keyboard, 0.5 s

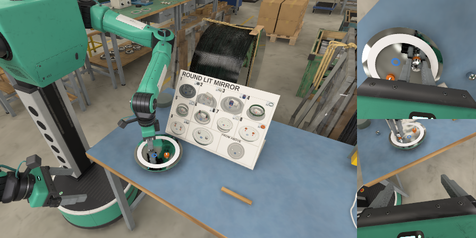R -330 553 370, 59 65 47, 63 -1 -78, 110. L -132 631 609, 0 100 0, -21 -1 98, 23. Base. Camera 686, -1 63 77, 100 2 0

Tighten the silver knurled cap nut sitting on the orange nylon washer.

L> e59 j1 x8
